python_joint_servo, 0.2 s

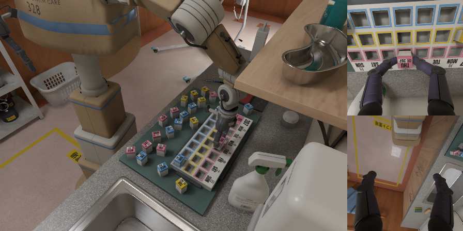R joints 116 -6 -89 100 -84 25 108, 284 -12 1274, 0 0 -100, 0 100 0, 126, tips 0 -74 146, 0 74 147. L joints 97 55 138 88 36 6 112, 112 643 989, -1 0 -100, -97 25 1, 27, tips 0 22 146, 0 -22 147. Torso joints 742. Base. Camera 671 660 1640, -67 -25 -70, -35 94 1
right.servo_j([2.027, -0.100, -1.548, 1.748, -1.459, 0.441, 1.878])
right.gripper.move(0.126)
right.move_thumb(0.000, -0.074, 0.146)
right.move_index(0.000, 0.074, 0.147)
left.servo_j([1.693, 0.955, 2.413, 1.530, 0.627, 0.106, 1.958])
left.gripper.move(0.027)
left.move_thumb(0.000, 0.022, 0.146)
left.move_index(0.000, -0.022, 0.147)
torso.move(0.742)
base.move(0.000, 0.000, 0.000)

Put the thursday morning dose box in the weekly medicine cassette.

left.servo_j([1.655, 0.966, 2.459, 1.504, 0.612, 0.104, 1.964])
left.gripper.move(0.012)
left.move_thumb(0.000, 0.013, 0.143)
left.move_index(0.000, -0.009, 0.143)
